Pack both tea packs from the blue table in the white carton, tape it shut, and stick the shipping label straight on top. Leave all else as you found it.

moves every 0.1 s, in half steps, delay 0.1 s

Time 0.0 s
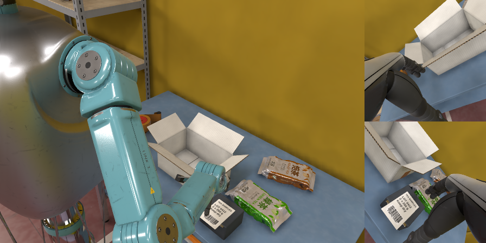C534 R527683411500600500552500586096t515488623i521606624m504606625e483613329 L454675459500600500448500414096t515512623i521394624m504394625e370635457

hold
E509497
E531490
E563480
E596470
E623462
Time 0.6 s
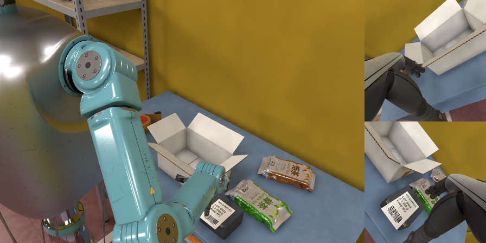C534 R527683411500600500551500586096t515488623i521606624m504606625e483613329 L454675459500600500448500414096t515512623i521394624m504394625e370635457

E638457
E640456
E629459
E605467
E572478
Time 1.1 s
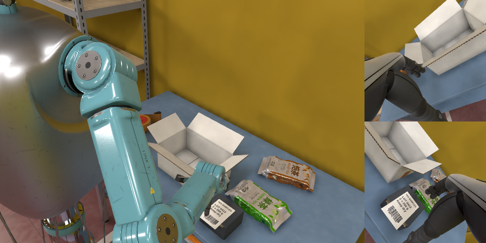C534 R527683411500600500551500586096t515488623i521606624m504606625e483613329 L454675459500600500448500414096t515512623i521394624m504394625e370635457

hold
hold
hold
hold
hold
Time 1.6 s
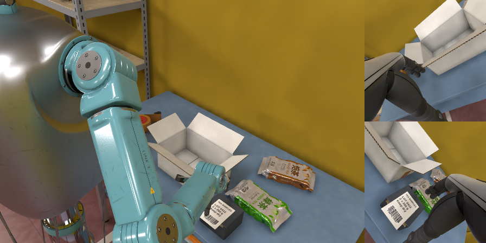C534 R527683411500600500551500586096t515488623i521606624m504606625e483613329 L454675459500600500448500414096t515512623i521394624m504394625e370635457

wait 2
R506496521500498500500 L477498537500502500500
R513492540500496500500 L452498573500504500500
R517488552500496500500 L440498594500504500500
R515488554500496500500 L440498594500504500500e431482561
R515490551500494500500 L442496590500506500500e431476561
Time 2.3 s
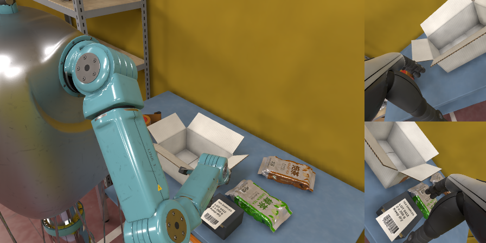C534 R529682419500600500550500587096t515488623i521606624m504606625e487616333 L444675474500600500446500416096t515512623i521394624m504394625e361635464

R517490550500494500500 L442496590e432472556
R515488551500496500500 L442498590500504500500e433468550
R515488551500496500500 L441498591500504500500
R515490551500494500500 L441498591500506500500
R515490551 L441496591
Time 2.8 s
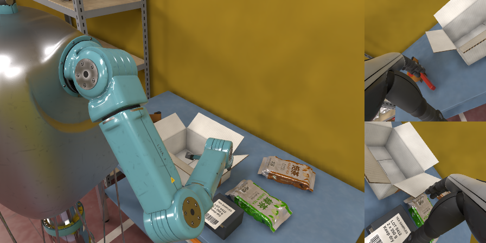C534 R533679432500600500545500589096t515488623i521606624m504606625e494620344 L429674497500600500443500418096t515512623i521394624m504394625e343627478

R515488551500496500500 L442496590500504500500
R515488551500496500500 L442498590500504500500
R515490551500494500500 L441498591500506500500e453448535
R515490551502494499500 L442498593e458448534
R515488551502496499500 L442496593500504500500
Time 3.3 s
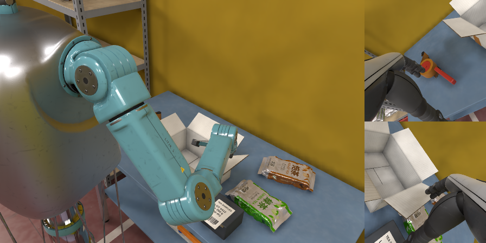C534 R537676445500600499541501591096t515488623i521606624m504606625e501622355 L414673521500600500439500421096t515512623i521394624m504394625e329615487

R515488551500496500500 L442496590500504500500
R515490551501494502500 L441496591500506500500
R515490551 L441498591
R515490551500496500500 L442498590500504500500
R516490548500496500500 L446498582502504499500
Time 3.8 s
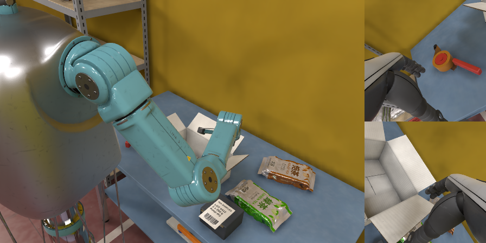C534 R541674459500600500538500593096t515488623i521606624m504606625e505623368 L399673545500600500436499423096t515512623i521394624m504394625e322604494

R510492530502496499500 L463498555
R504496512 L486498521
hold
hold
hold
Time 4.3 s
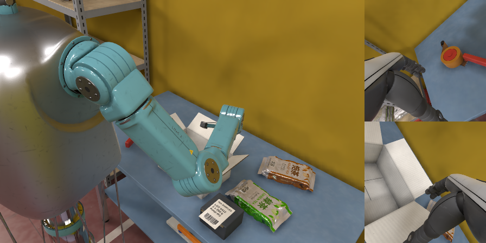C534 R543672464500600500536500593096t515488623i521606624m504606625e507622375 L393672554500600500435500424096t515512623i521394624m504394625e321600496

hold
hold
L502502499
hold
hold
hold
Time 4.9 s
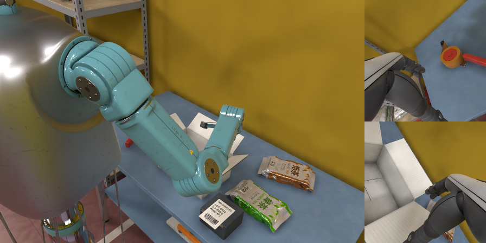C534 R543672464500600500536500593096t515488623i521606624m504606625e507622375 L393673554500600500435500424096t515512623i521394624m504394625e321600496

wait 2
Re500506500 Le498500504
Re502510499 Le496502505
Re504514499 L500498500e495506504
R500498500e506516498 Le494510502
Re506518498 Le492512503
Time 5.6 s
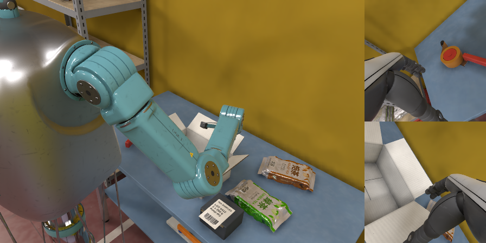C534 R543673464500600500536500593096t515488623i521606624m504606625e508624375 L393673554500600500435500424096t515512623i521394624m504394625e320601497

Re509522498 Le492514503
Re510524497 Le491516504
Re512526499 Le491518504
R500498500e512528499 L500498500e491518504
Re512530499 Le491520504
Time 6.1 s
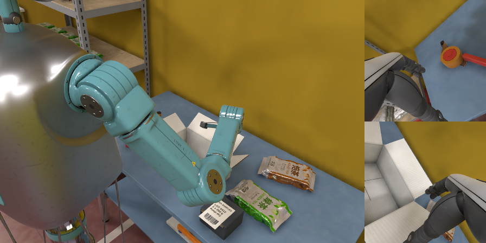C534 R543672464500600500536500593096t515488623i521606624m504606625e510630374 L393673554500600500435500424096t515512623i521394624m504394625e318605498

Re513532500 Le492522506
Re514532502 Le492522506
Re514532502 Le492524506
Re515530504 Le492524506
Re515530504 Le492524506
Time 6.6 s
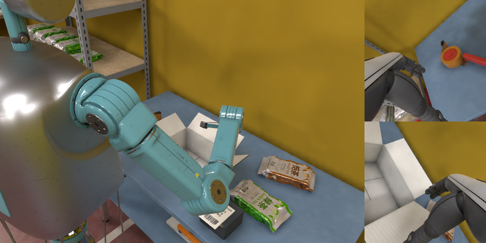C534 R543672464500600500536499593096t515488623i521606624m504606625e513638374 L393672554500600500435500424096t515512623i521394624m504394625e316610499

Re515530504 Le492522506
Re516530505 Le495524506
Re516530508 Le495524506
Re516530508 Le495524506
Re516530508 Le495526506
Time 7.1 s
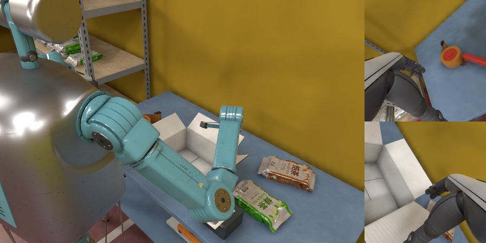C534 R543672464500600500536500593096t515488623i521606624m504606625e517646375 L393672554500600500435500424096t515512623i521394624m504394625e314616500

Re517530510 Le495526506
Re517530510 Le498526507
Re517530510 Le498526507
Re517530512 Le498526507
Re517530512 Le498528507
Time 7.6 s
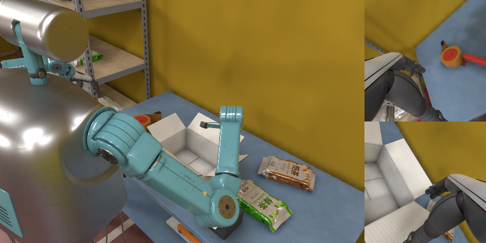C534 R543672464500600500536500593096t515488623i521606624m504606625e521654377 L393672554500600500435500424096t515512623i521394624m504394625e312623502

Re518528514 Le498528507
Re518528514 L500502500e499528508
Re515524514 Le500524507
R500502500e513518510 Le501520504
Re510514507 Le501516504
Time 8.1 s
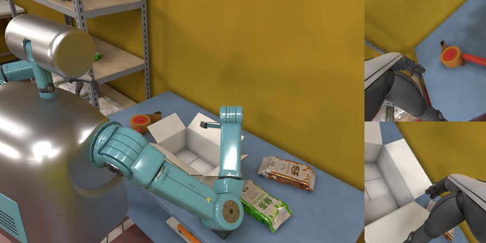C534 R543672464500600500536500593096t515488623i521606624m504606625e525661380 L393672554500600500435500424096t515512623i521394624m504394625e312630503

Re508512507 Le501514504
Re506510508 L500502500e501512504
R500502500
hold
Re502502503 Le501504502
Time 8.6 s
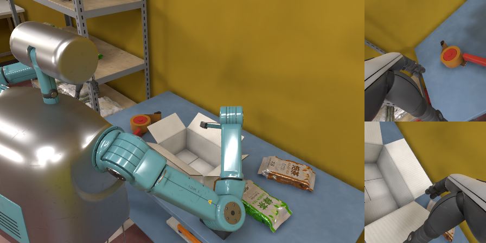C534 R543672464500600500536500593096t515488623i521606624m504606625e527664382 L393672554500600500435500424096t515512623i521394624m504394625e312633504

hold
hold
hold
hold
hold
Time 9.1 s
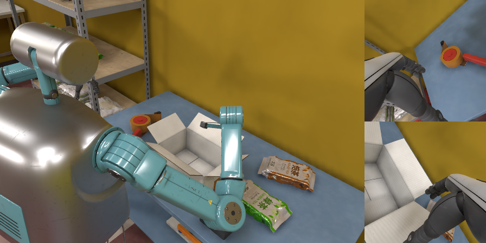C534 R543672464500600500536500593096t515488623i521606624m504606625e528665382 L393672554500600500435500424096t515512623i521394624m504394625e312634504

B500498502
B500490510
B499476525
B499462540
B500451551
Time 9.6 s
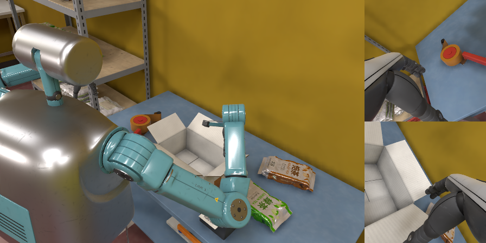C534 R545672468500600500531500595096t515488623i521606624m504606625e532665384 L391673550500600500439500421096t515512623i521394624m504394625e312634498

B500444558
B500442560
B500444558
B500450552
B500460542
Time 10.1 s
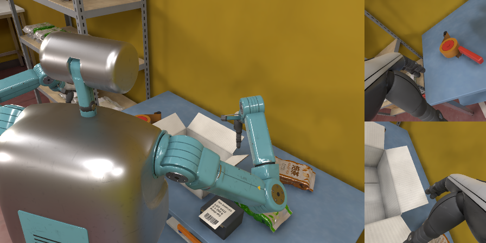C534 R556672481500600500510500600096t515488623i521606624m504606625e560665397 L388672528500600501457501410096t515512623i521394624m504394625e321634462

B500473529
B500488514
hold
hold
hold
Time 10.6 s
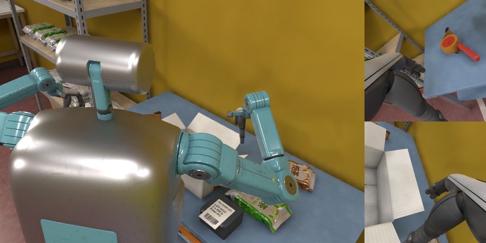C534 R558672487500600500502500600096t515488623i521606624m504606625e571665405 L387673522500600500464500407096t515512623i521394624m504394625e327634447

hold
hold
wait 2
Rt500498499i500503498m500501499
Rt500491496i500511495m500507497
Rt500484491i500519489m500515491
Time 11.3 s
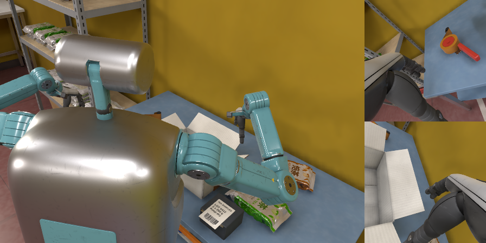C534 R558672487500600500502500600096t515486622i521606624m504607625e571665405 L387673522500600500464500407096t515512623i521394624m504394625e327634448

Rt501480486i500519487m500519487
Rt501484487i500516487m500513489
Rt499491492i500511490m500510491
Rt498497496i500505494
Rt499499498
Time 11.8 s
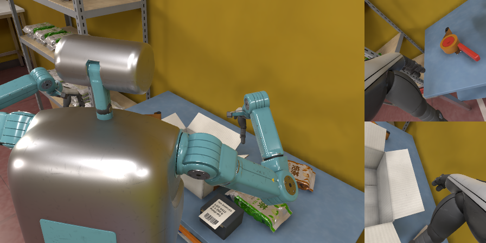C534 R558672487500600500502500600096t515464607i521630608m504628610e571665405 L387673522500600500464500407096t515512623i521394624m504394625e327634448

R502502499
R532520503500506500500
R569544506500514500500
R592558505500518500500
R596562506500520500500
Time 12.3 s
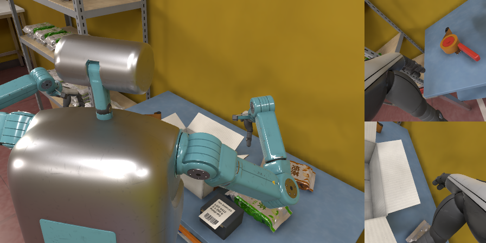C534 R567678488500600500509500600096t515464606i521630607m504630608e571665402 L387673522500600500464500407096t515512623i521394624m504394625e327634448

R596560506500520500500
R596560506499520498500
R596562506499518498500
R596562506501518498500
R595560509501520498500
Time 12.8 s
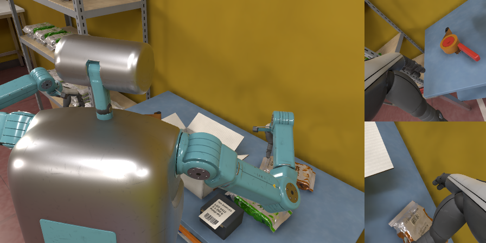C534 R593694489499600499525501597096t515464606i521630607m504630608e571666399 L387673522500600500464500407096t515512623i521394624m504394625e327634448

R595560509501520498500
R595560509499520498500
R594558507500518500500
R564540505502512499500
R526518504501506498500
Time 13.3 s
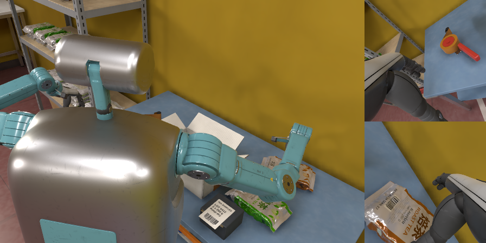C534 R617709491499600499541501591096t515464606i521630607m504630608e570665407 L387673522500600500464500407096t515512623i521394624m504394625e327634448

hold
hold
hold
R502528501
R504554501
